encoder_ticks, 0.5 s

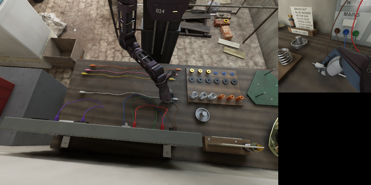R joints 2 10 -42 102 3 -47 58, 396 94 12, 1 60 -80, 100 -1 0, 6, tips 13 26 104, 13 52 106, 6 36 62, -8 34 56, -18 33 50. Torso joints 789. Base. Camera 651 -64 739, -36 -6 -93, -9 100 -3
2073,2158,1575,3209,2087,1511,2705,6,13,26,104,13,52,106,6,36,62,-8,34,56,-18,33,50,789,0,0,2048

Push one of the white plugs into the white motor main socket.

2073,2157,1573,3198,2086,1518,2705,0,12,32,105,14,42,105,6,36,62,-8,34,55,-18,33,49,789,0,0,2048
